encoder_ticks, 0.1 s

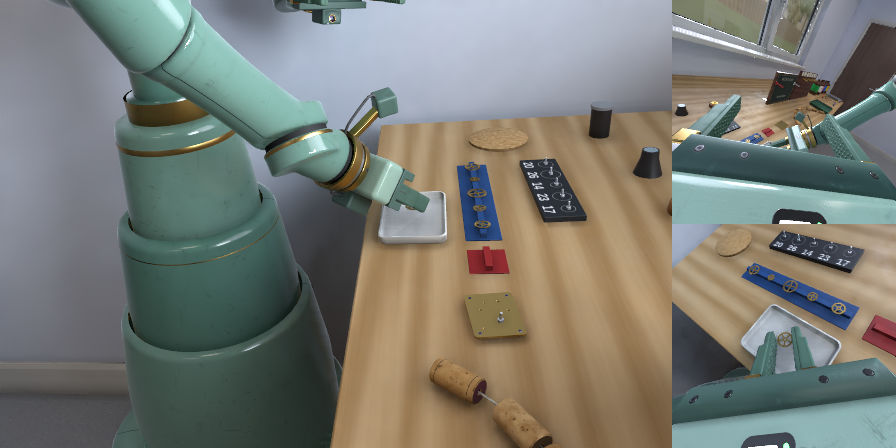R joints -1 26 -54 66 71 12 128, 303 -151 34, 65 42 -64, 55 -84 1, 21. L joints -22 2 -10 94 120 -67 93, 276 7 264, 41 -91 1, -90 -40 15, 110. Torso joints 512. Camera 178 -866 401, 3 88 -48, 99 -9 -10
2032,2344,1435,2798,2856,2182,3507,21,1802,2071,1931,3113,3416,1282,3106,110,512

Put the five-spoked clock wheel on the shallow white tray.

2065,2344,1377,2759,2824,2219,3561,18,1802,2071,1931,3112,3416,1282,3106,110,512
